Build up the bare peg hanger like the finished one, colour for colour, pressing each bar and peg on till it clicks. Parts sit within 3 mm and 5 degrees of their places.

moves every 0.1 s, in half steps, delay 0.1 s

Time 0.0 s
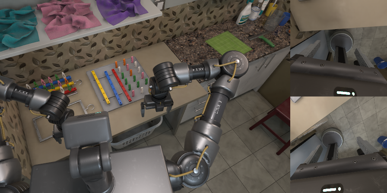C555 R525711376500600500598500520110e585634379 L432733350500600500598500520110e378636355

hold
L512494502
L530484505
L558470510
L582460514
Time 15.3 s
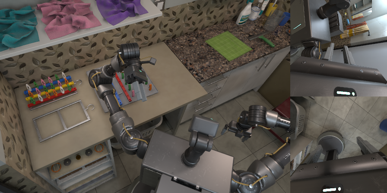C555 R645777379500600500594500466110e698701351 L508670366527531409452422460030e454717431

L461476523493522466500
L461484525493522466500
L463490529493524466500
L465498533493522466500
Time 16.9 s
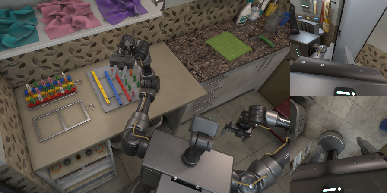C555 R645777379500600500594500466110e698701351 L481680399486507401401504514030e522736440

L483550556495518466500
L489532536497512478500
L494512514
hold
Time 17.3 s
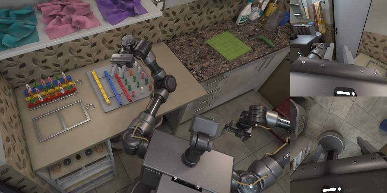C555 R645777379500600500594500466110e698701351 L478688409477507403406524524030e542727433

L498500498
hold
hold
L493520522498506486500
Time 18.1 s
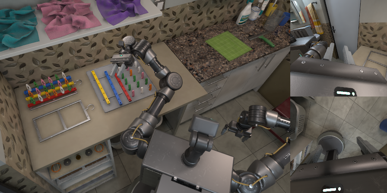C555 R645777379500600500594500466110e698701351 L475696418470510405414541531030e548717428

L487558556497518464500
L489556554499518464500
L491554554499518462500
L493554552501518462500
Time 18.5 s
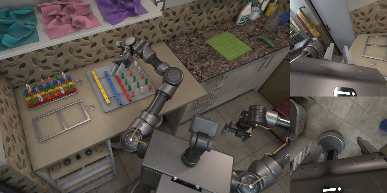C555 R645777379500600500594500466110e698701351 L473707428463515408429559539030e548705425

L493552550501518464500
L493550546501518464500
L495548544503520462500
L497546542505518464500
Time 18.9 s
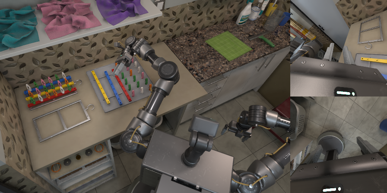C555 R645777379500600500594500466110e698701351 L472718439456527414455576547030e542696425

L497544540505518464500
L497542538507518464500
L497540536507520464500
L499536534509520466500
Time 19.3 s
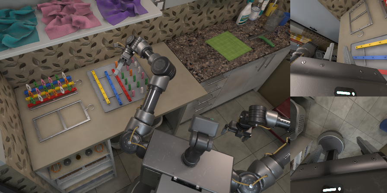C555 R645777379500600500594500466110e698701351 L471727447455542422482582554030e535688425

L501534530509520466500
L501530530511520466500
L501528526513520466500
L503526524513520466500
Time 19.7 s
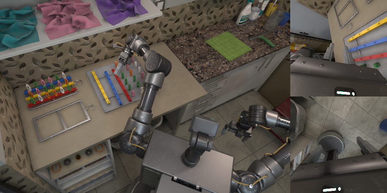C555 R645777379500600500594500466110e698701351 L471734454456557431510579560030e527681424

L505524524513522466500
L503522524515522468500
L503522522517520468500
L505520520517520468500
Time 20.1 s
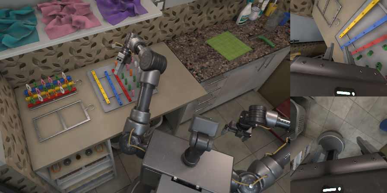C555 R645777379500600500594500466110e698701351 L472739459461573444536568564030e521675422

L505518520517522470500
L506514518519522470500
L508514518519522470500
L508512516521522473500
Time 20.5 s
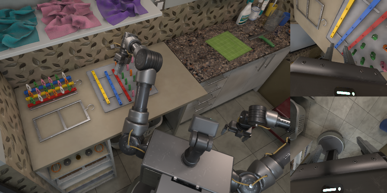C555 R645777379500600500594500466110e698701351 L473742463471586459558550564030e515669419

L508512516521522473500
L508510516523522475500
L508508516523522475500
L508506516523522475500
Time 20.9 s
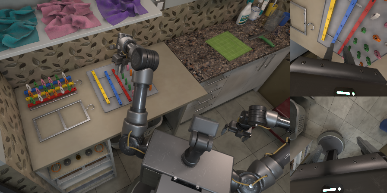C555 R645777379500600500594500466110e698701351 L475745466482596477575529560030e510664415

L508506516525524477500e488488488
L508506514527524477500e494490490
L508510514525522481500e498496496
L502530518514514486500e498514516
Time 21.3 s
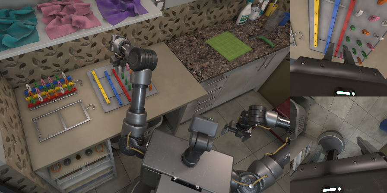C555 R645777379500600500594500466110e698701351 L476746469496600495587506549030e508661412

L493556520
L487574524
L489572524
L494550516
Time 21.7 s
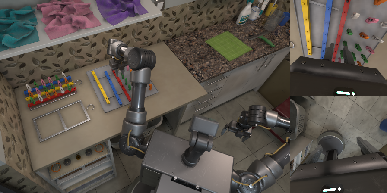C555 R645777379500600500594500466110e698701351 L475758474500600499589500545030e507666417

L496526506502500500500
hold
hold
hold
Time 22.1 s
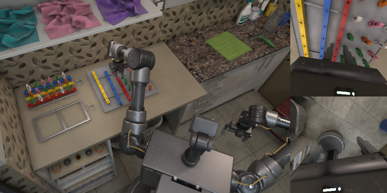C555 R645777379500600500594500466110e698701351 L474763475500600500589500545030e507670421

hold
L500520502
L498540504e511532524
L498550502
L500540502
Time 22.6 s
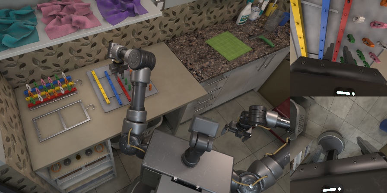C555 R645777379500600500594500466110e698701351 L474768475500600500589500545030e507673423

L500524500
hold
hold
hold
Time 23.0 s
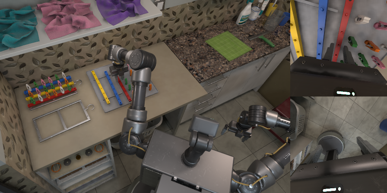C555 R645777379500600500594500466110e698701351 L474772476500600500589500545030e509677426

L500516500
L500530498
L500530498
L500518500
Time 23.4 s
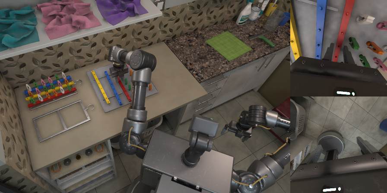C555 R645777379500600500594500466110e698701351 L474775475500600500589500545030e509678427

L500510500
L500506500
hold
hold
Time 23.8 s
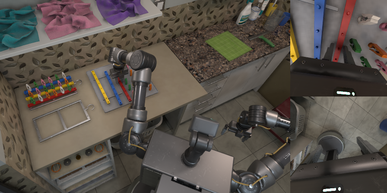C555 R645777379500600500594500466110e698701351 L474778475500600500589500545030e509680428

L500500500500500500470
hold
hold
hold
L500498500
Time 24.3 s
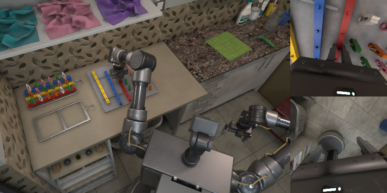C555 R645777379500600500594500466110e698701351 L474778475500600500589500545017e509680428

L500490500
L500478498
L496462494
L488452486500498500500
L469456465500490500500e487462474
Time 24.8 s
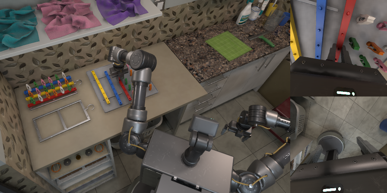C555 R645777379500600500594500466110e698701351 L474775475500600500589500545017e509678427

L451464445500480500500
L440472432498470500500
L436472430498464500500
L436474430498460500500
